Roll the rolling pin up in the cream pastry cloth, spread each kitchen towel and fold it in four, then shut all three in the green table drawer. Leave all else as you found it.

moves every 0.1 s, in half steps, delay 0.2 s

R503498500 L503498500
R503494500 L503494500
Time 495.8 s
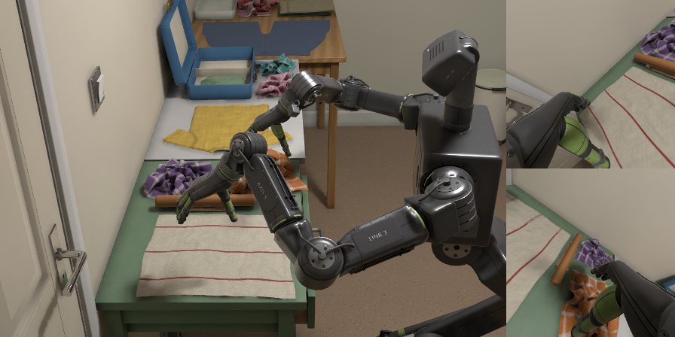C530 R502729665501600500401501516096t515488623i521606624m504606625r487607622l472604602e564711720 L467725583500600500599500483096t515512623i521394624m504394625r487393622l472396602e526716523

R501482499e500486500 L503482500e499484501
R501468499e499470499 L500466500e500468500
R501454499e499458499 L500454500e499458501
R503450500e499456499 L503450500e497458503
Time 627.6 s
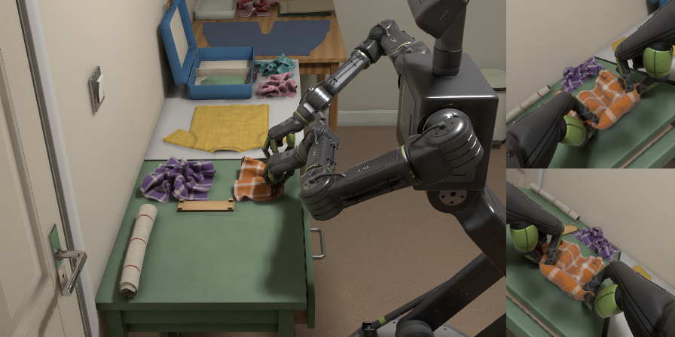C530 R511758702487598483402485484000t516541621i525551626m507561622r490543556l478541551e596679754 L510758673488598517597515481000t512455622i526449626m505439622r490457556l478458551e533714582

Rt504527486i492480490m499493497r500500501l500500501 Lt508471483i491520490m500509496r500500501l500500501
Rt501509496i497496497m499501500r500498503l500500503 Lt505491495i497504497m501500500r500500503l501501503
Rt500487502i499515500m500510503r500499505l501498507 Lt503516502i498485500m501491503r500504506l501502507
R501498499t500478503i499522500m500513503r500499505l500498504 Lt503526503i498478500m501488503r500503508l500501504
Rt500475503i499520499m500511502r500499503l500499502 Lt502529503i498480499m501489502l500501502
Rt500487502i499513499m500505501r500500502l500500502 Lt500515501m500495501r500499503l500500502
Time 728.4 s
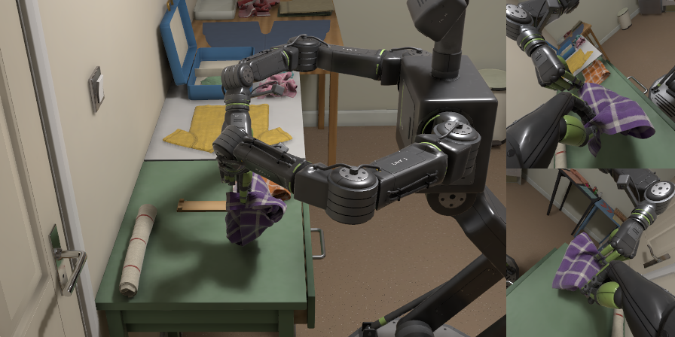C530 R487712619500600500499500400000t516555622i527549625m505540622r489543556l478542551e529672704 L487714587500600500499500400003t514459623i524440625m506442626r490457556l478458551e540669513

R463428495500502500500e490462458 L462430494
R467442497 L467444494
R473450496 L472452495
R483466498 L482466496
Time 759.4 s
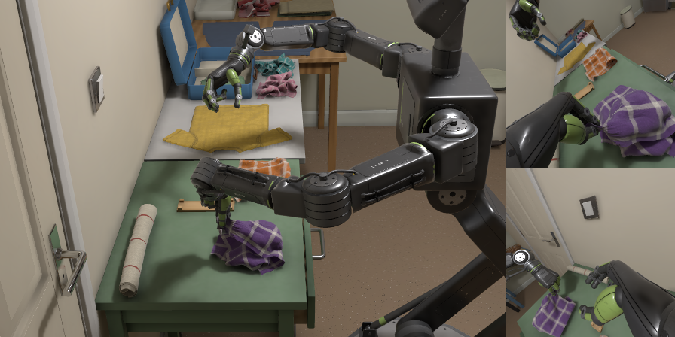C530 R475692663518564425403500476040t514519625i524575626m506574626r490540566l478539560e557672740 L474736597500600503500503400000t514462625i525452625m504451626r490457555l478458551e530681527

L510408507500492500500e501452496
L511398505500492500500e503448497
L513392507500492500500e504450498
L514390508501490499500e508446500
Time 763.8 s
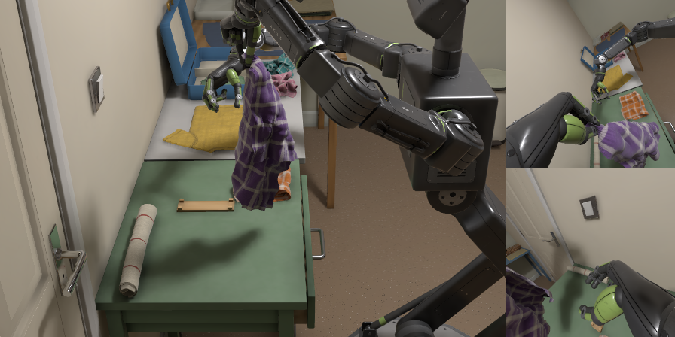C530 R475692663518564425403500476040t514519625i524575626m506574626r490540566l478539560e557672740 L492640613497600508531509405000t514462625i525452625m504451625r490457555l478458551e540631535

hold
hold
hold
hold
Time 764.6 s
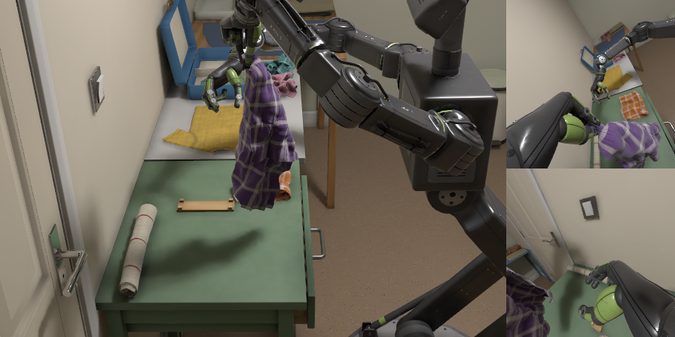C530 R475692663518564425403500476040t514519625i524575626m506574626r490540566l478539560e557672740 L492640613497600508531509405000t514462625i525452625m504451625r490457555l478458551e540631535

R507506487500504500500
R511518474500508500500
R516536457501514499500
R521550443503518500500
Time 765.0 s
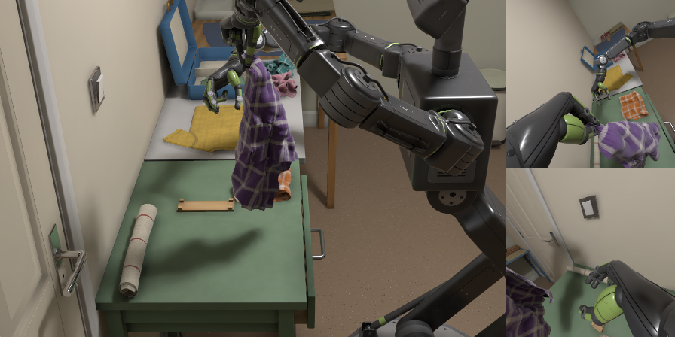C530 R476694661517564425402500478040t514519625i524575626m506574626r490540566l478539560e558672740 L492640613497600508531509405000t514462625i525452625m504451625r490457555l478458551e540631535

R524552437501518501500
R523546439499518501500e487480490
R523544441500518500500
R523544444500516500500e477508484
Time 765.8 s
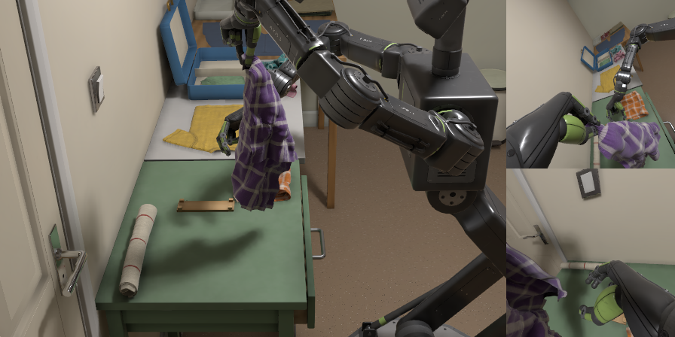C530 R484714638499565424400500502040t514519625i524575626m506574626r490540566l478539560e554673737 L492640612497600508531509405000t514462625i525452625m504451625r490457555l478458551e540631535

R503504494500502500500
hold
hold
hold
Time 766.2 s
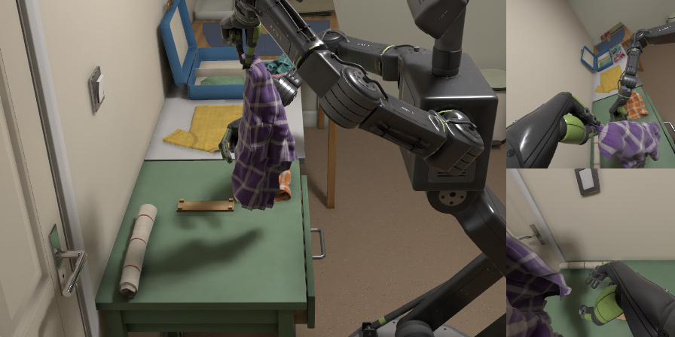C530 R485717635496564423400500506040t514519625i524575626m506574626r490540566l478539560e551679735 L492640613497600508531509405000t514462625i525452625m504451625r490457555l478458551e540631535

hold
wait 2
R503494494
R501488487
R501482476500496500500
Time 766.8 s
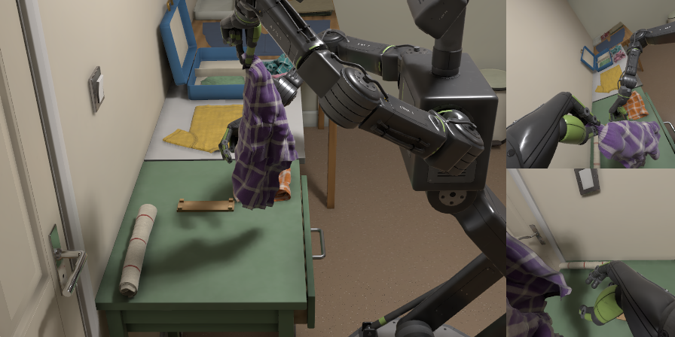C530 R485717635496564423400500506040t514519625i524575626m506574626r490540566l478539560e552679735 L492640613497600508531509405000t514462625i525452625m504451625r490457555l478458551e540631535

R499478469
R501480465501496501500
R500484462
R500488462
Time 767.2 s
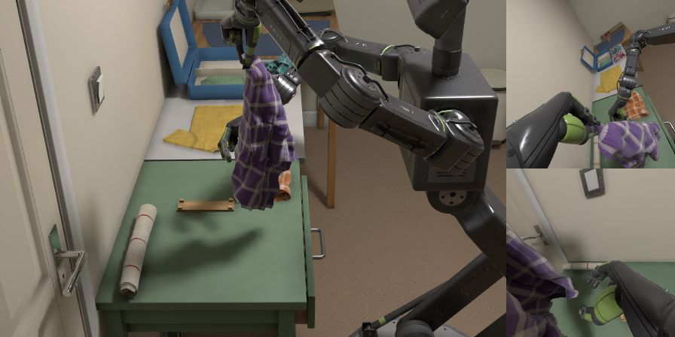C530 R484714631497564423400500504040t514519625i524575626m506574626r490540566l478539560e549678733 L492640613497600508531509405000t514462625i525452625m504451625r490457555l478458551e540631535

R502492466
R501496476
R501498484
hold
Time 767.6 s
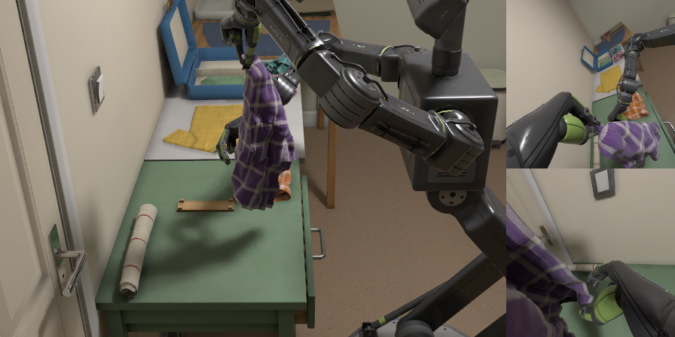C530 R484711623498565424400500503040t514519625i524575626m506574626r490540566l478539560e544678728 L492640612497600508531509405000t514462625i525452625m504451625r490457555l478458551e540631535

R503498497
hold
hold
Rt501506500i500494500m500494500
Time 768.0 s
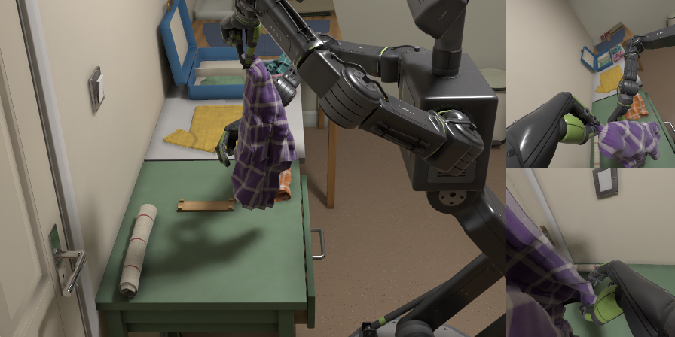C530 R484711621498565424400500503040t514519625i524575626m506574626r490540566l478539560e542678726 L492640613497600508531509405000t514462625i525452625m504451625r490457555l478458551e540631535

hold
Rt500506500i500494500m500494500
Rt500505500i500494500m500494500
Rt500505500i500494500m500494500
Rt500505500i500494500m500494500
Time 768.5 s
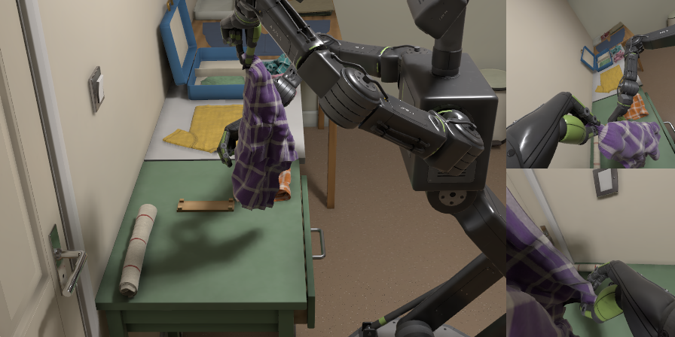C530 R484711621498565424400500503029t515525625i524569626m506568626r490540566l478539560e542679726 L492640612497600508531509405000t514462625i525452625m504451625r490457555l478458551e540631535

Rt500505500i500494500m500494500
Rt500506500i500494500m500494500
Rt500506500i500494500m500494500
Rt500506499i499493499m500494499
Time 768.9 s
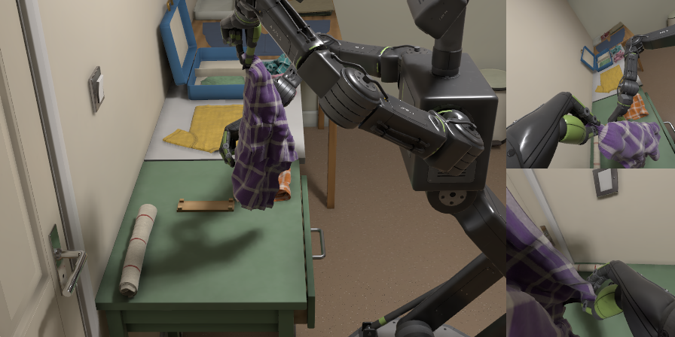C530 R484711621498565424400500503015t515531625i524561626m506561626r490540566l478539560e542679726 L492640612497600508531509405000t514462625i525452625m504451625r490457555l478458551e540631535

Rt500506499i499493499m500494499
Rt500505500i500494500m500494500
Ri500496500
Rt500506500i500494499m500494500
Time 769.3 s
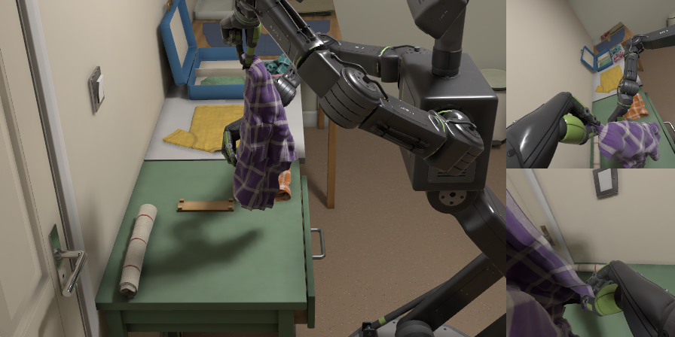C530 R484711621498565424400500503000t515538624i524553625m506553625r490540566l478539560e542679726 L492640612497600508531509405000t514462625i525452625m504451625r490457555l478458551e540631535

Rt500509499
Rt500509497i498496498m500495497
Rt502518494i497493497m499490494r500500498l501501498
Rt502525491i496490496m498487492r500500497
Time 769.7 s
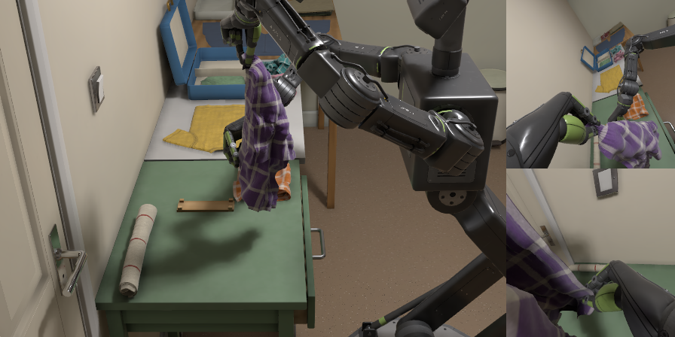C530 R484711621498565424400500503000t515537626i525549625m506551628r490540566l478539560e542679726 L492640612497600508531509405000t514462625i525452625m504451625r490457555l478458551e540631535

Rt503526491m498487493r500500497l501500497
Rr500500497l500500498
Rr500500497l500500498
Rr500500497l500500498
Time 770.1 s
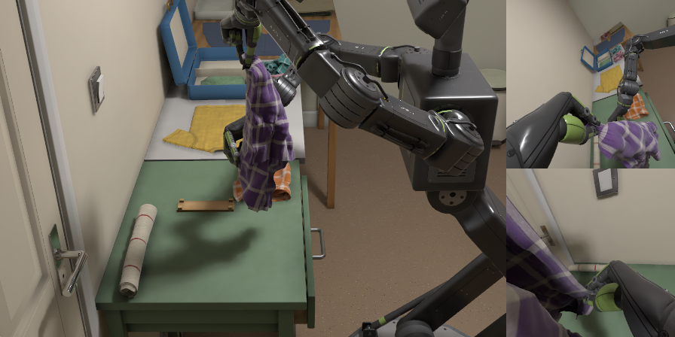C530 R484711621498565424400500503000t514539626i523549625m502546625r490540563l479540557e542679726 L492640612497600508531509405000t514462625i525452625m504451625r490457555l478458551e540631535

Rr500500497l501501498
Rl501501498
Rr500501497l500501498
R503498500l500500498 L504498498
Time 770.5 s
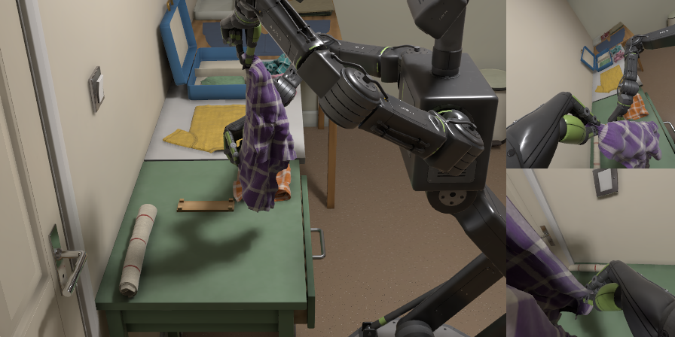C530 R484711621498565424400500503000t514539626i523549625m503546625r490540560l479540554e542679726 L492640612497600508531509405000t514462625i525452625m504451625r490457555l478458551e540631535

R507496501501500499500l500501498 L507500493
R511494505504498498500r499501499e502482504 L511504488499502499500e505502489
R520492508507498498500l500501499 L516508477499504499500e509504479
R527490512511498497500r500502499 L523512467499506499500e511510469
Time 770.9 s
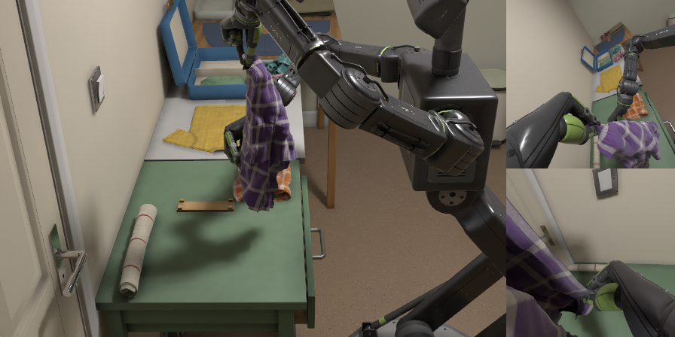C530 R484711621498565424400500503000t514539626i523549625m503546625r490541557l479541552e542678727 L493640612497600508531509405000t514462625i525452625m504451625r490457555l478458551e541631534

R534486516515496495500 L531520455500508497500e513520457
R540480522520494494500 L535526445498510496500
R549474524522494494500 L539532435498510496500
R554468527525494494500t503524491 L545538430497512497500
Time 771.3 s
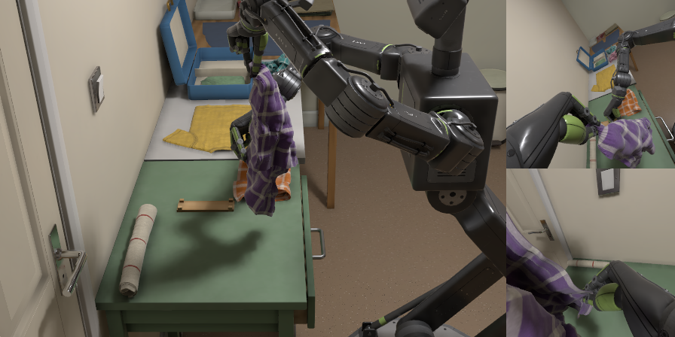C530 R490710624501571429400502501000t514539626i523549625m503546625r490543556l478542551e544672729 L497643605499600507527508404000t514462625i525452625m504451625r490457555l478458551e543633527

R557464530525494494500 L546548428496512496500
R556458528524494492500e520448508 L545552430497512494500e534540441
R556454526525492491500e517446502 L544556434497514494500e538540445
R558450520527492492500e513448495 L545560438496514496500
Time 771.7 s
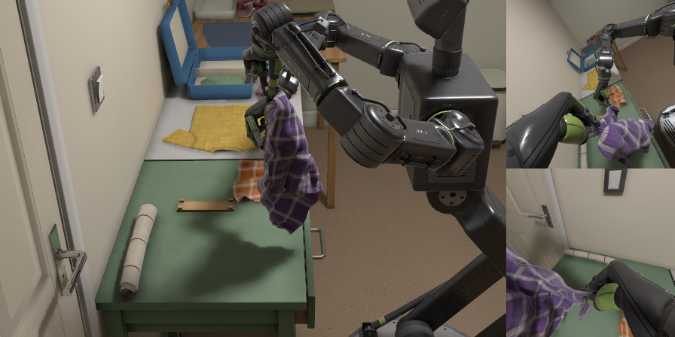C530 R501704631507582443400507498000t514539626i524549625m503546625r490543556l478542551e548663732 L506652590502600505519505402000t514462625i525452625m504451625r490457555l478458551e549642513

R561448514527492492500e510448490 L544564442496512496500
R560446510527494492500i497489495e507444484 L544564448497512494500
R555450506524494492500 L543560455498512496500
R551456502521494492500 L539552462497512497500
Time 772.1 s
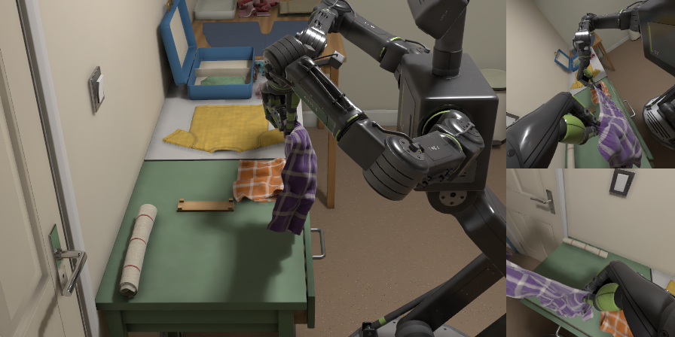C530 R513694636514591460401513495000t514540626i524549625m503546625r490543556l478542551e552651731 L516666576505600503510502401000t514462625i525452625m504451626r490457555l478458551e558651502

R541462500518494495500 L532544470497510497500
R533470501515496495500 L526534478497508497500
R524478501510498496500 L519524485497506497500
R516486501506498497500 L514514491m501510494
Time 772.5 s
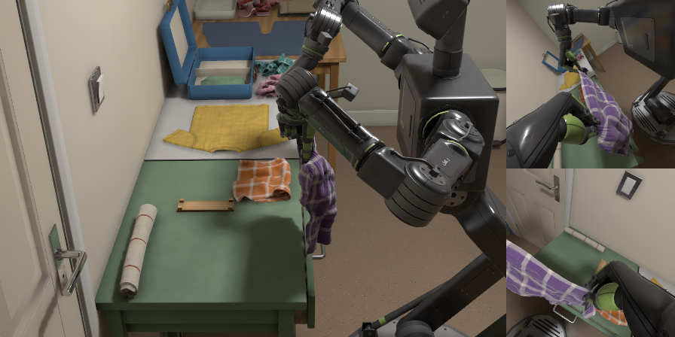C530 R524685637519595476402518493000t515542625i526550626m503546625r490543556l478542551e552641727 L524678567508600501501501400000t514461625i525452625m504451626r490457555l478458551e566659495

R509492503504500498500 L507506496
hold
hold
hold
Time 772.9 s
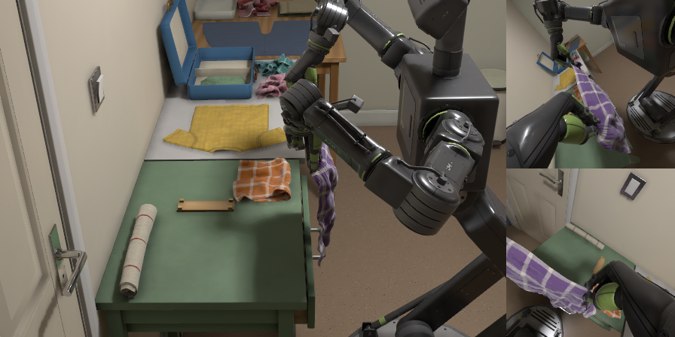C530 R528682637522596483402521493000t516543625i526551626m503545625r490543556l478542551e552638724 L527682565509600500498501400000t515461625i526451625m508450626r490457555l478458551e569662493

hold
hold
hold
hold
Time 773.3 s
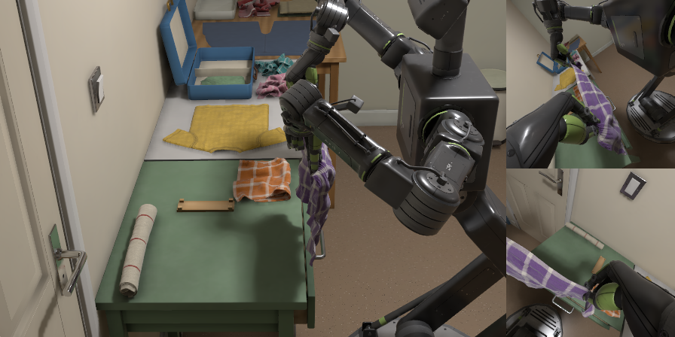C530 R528682637522596483403521493000t516543625i526551626m503545625r490543556l478542551e552637724 L527682565509600500498501400000t515461625i526451625m508450626r490457555l478458551e569662493

hold
hold
hold
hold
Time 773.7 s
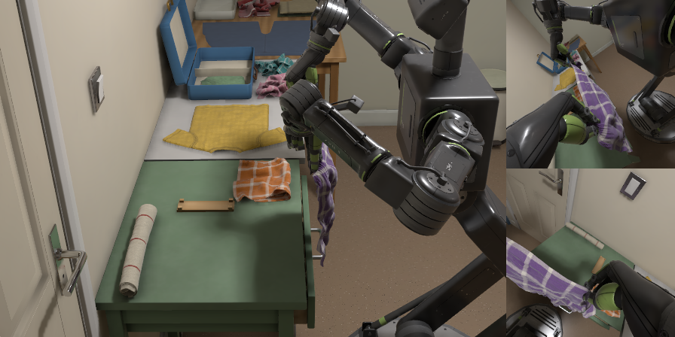C530 R528682637522596483403521493000t516543625i526551626m503545625r490543556l478542551e552637724 L527682565509600500498501400000t515461625i526451625m508450626r490457555l478458551e569662493

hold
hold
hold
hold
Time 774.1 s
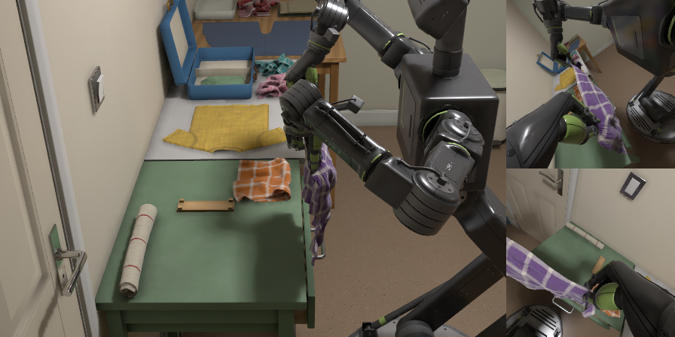C530 R528682637522596483403521493000t516543625i526551626m503545625r490543556l478542551e552637724 L527682565509600500498501400000t515461625i526451625m508450626r490457555l478458551e569662493

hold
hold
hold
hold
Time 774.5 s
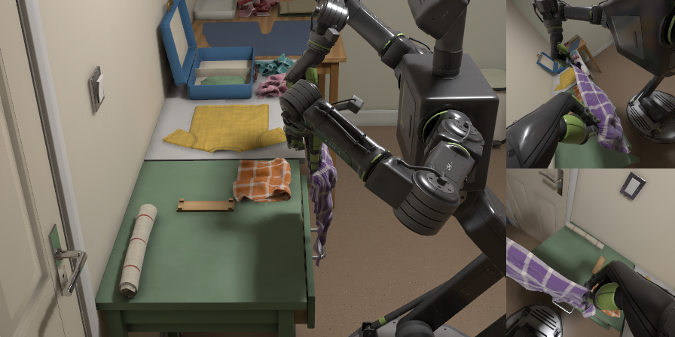C530 R528682637522596483403521493000t516543625i526551626m503545625r490543556l478542551e552637724 L527682565509600500498501400000t515461625i526451625m508450626r490457555l478458551e569662493

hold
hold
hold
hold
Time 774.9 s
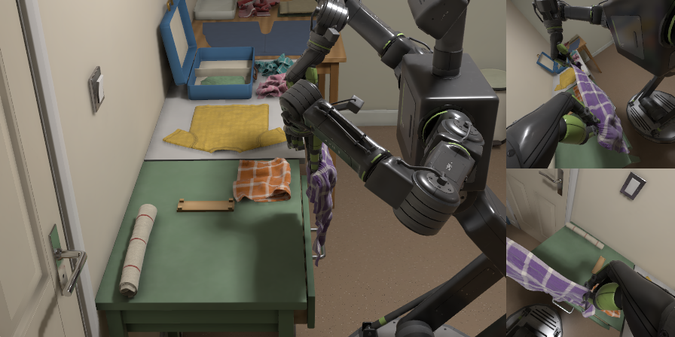C530 R528682637522596483403521493000t516543625i526551626m503545625r490543556l478542551e552637724 L527682565509600500498501400000t515461625i526451625m508450626r490457555l478458551e569662493

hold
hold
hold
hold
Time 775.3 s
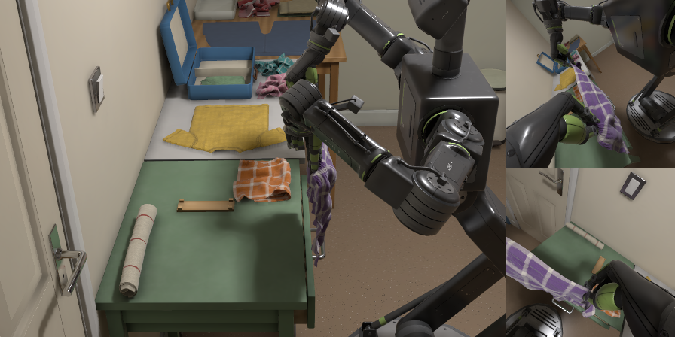C530 R528682637522596483403521493000t516543625i526551626m503545625r490543556l478542551e552637724 L527682565509600500498501400000t515461625i526451625m508450626r490457555l478458551e569662493

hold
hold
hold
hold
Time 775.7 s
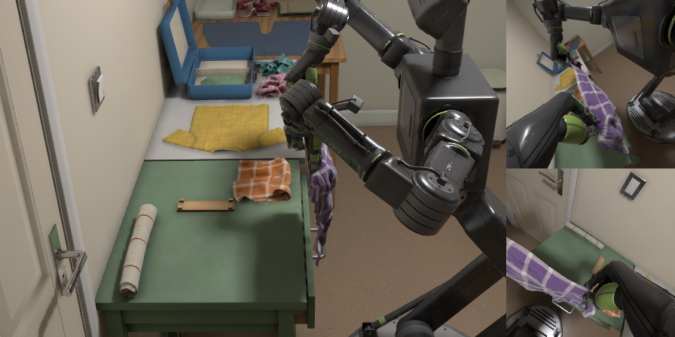C530 R528682637522596483403521493000t516543625i526551626m503545625r490543556l478542551e552637724 L527682565509600500498501400000t515461625i526451625m508450626r490457555l478458551e569662493

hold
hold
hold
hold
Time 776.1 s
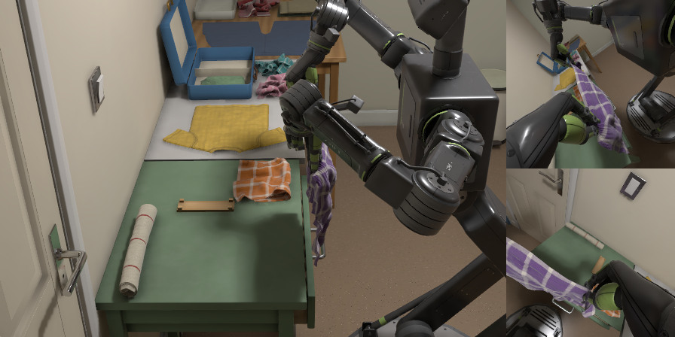C530 R528682637522596483403521493000t516543625i526551626m503545625r490543556l478542551e552637724 L527682565509600500498501400000t515461625i526451625m508450626r490457555l478458551e569662493

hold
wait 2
R507506504501500501500 L508504500499500501500
R516514504506498503500 L516514501497500503500
R526528502511498505500 L526526502497500506500
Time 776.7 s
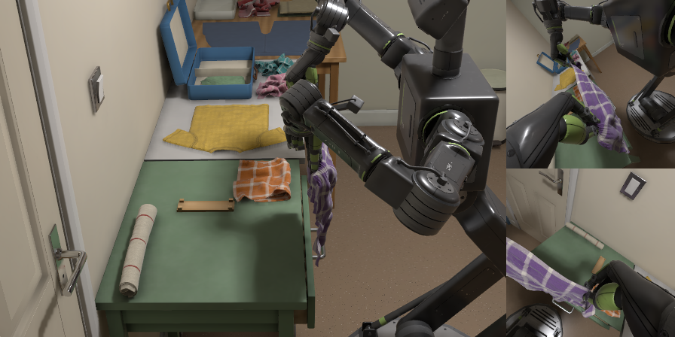C530 R528682637522596483403521493000t516543625i526551626m503545625r490543556l478542551e552637724 L527682565509600500498501400000t515461625i526451625m508450626r490457555l478458551e569662493

R534542502516498507500 L534540502499500507500
R534558502517498505500e485490475 L534556502499502507500
R527570501514498505500e478496471 L528568502499502507500
R511580500509498503500e470514474 L513576501499500504500
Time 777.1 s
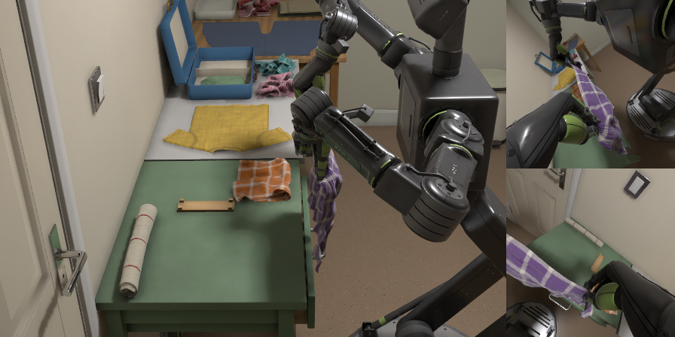C530 R533688637519598491402519493000t516543625i526551626m503545624r490543556l478542551e550636721 L532688566506600500498500400000t515461625i526451625m508450626r490457555l478458551e574665491

R494582503503500503500e467530482 L496580502
R476578505500500503500e470540491 L475576503499498504500
R460572504500500506500e472544495 L459570502499498507500
R446564504499500507500e476544496 L446562501499500507500
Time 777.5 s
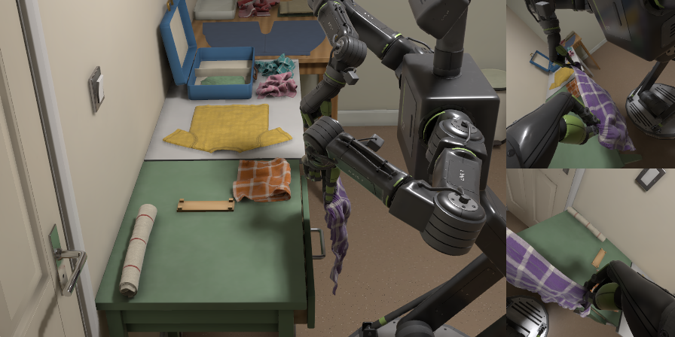C530 R536704637517599499402517494000t516543625i526551626m503545624r490543556l478542551e545638715 L535704566503600500497500400000t515461625i526451625m508450626r490457555l478458551e579669489

R436558503499500510500 L436556500499500510500
R429554505499500510500 L428552500499498510500
R428554506499500510500 L425552500499498510500
R425552506499502513500 L426550502497498511500e454508520
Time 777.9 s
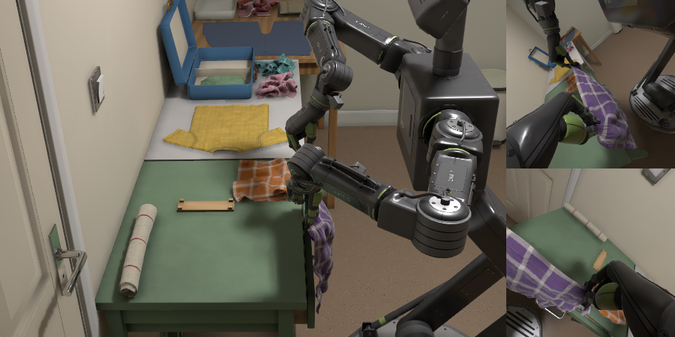C530 R524718637512599500401512493000t516543625i526551626m503545624r490543556l478542551e539647714 L523718566498600500498500400000t515461625i526451625m508450626r490457555l478458551e574671490

R427550505499502513500 L426550502497498511500e457504519
R428550506500500511500 L425548500500496511500
R427552507500500511500e486538489 L425548500500496511500
R425552506499500510500e486536486 L425550500499496510500
